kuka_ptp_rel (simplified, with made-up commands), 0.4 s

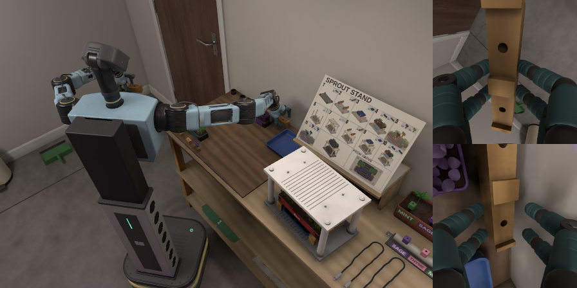R joints 67 64 -92 56 73 -43 45, 554 -607 56, 35 -31 -88, 67 -58 47, 46, tips 19 -31 131, 19 31 131, -19 31 131, -19 -31 131. L joints 79 46 -88 72 74 -63 30, 646 309 149, 38 0 -93, -93 -1 -38, 24, tips 18 20 130, 19 -20 130, -19 -20 130, -19 20 131. Torso joints 708. Base. Camera -844 -673 1254, 68 22 -70, 21 -97 -10

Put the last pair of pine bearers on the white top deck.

R: PTP_REL {A1 -1.27, A2 -1.08, A3 0.22, A4 -1.61, A5 0.31, A6 1.18, A7 -0.29}
R: GRIP(32.5)
R: SET_thumb({thumb_x 0.0, thumb_y 7.7, thumb_z 0.1})
R: SET_index({index_x 0.0, index_y -7.1, index_z 0.0})
R: SET_middle({middle_x 0.0, middle_y -7.0, middle_z -0.5})
R: SET_ring({ring_x 0.0, ring_y 7.7, ring_z -0.1})
L: PTP_REL {A1 0.02, A2 0.05, A3 -0.01, A4 0.12, A5 -0.04, A6 -0.02, A7 0.08}
L: GRIP(9.3)
